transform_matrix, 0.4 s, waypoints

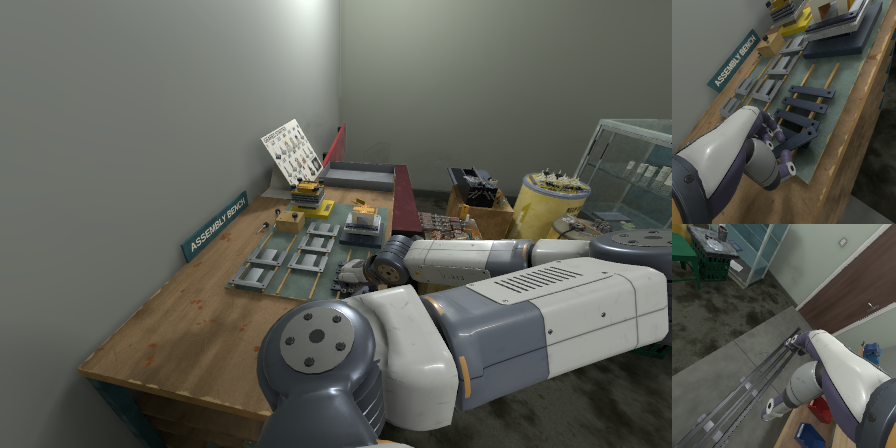R 625 0 275, 0 0 -100, 100 0 0, 96, tips 15 -12 123, 21 106 124, 4 106 125, -13 107 122, -28 104 102. L 184 590 36, 4 6 -100, 58 -82 -3, 6, tips 18 -32 107, 18 -60 108, 6 -45 63, -10 -42 56, -22 -41 51. Base. Head 83 31. Camera 62 88 557, 10 85 -52, 99 -12 0
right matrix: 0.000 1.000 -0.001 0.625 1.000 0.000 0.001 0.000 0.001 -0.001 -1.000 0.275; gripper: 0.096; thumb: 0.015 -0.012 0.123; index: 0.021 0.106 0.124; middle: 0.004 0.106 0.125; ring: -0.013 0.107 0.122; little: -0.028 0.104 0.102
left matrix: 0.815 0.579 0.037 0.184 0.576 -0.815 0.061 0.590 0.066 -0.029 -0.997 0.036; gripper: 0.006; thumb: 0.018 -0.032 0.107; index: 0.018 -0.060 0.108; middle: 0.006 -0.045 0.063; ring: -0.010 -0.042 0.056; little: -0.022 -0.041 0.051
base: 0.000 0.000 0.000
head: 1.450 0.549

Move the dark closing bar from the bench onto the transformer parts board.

right matrix: 0.000 1.000 -0.001 0.625 1.000 0.000 0.000 0.001 0.000 -0.001 -1.000 0.275
left matrix: 0.995 0.099 0.031 0.200 0.098 -0.995 0.026 0.687 0.033 -0.023 -0.999 0.037; gripper: 0.000; thumb: 0.018 -0.037 0.104; index: 0.019 -0.054 0.105; little: -0.021 -0.041 0.052
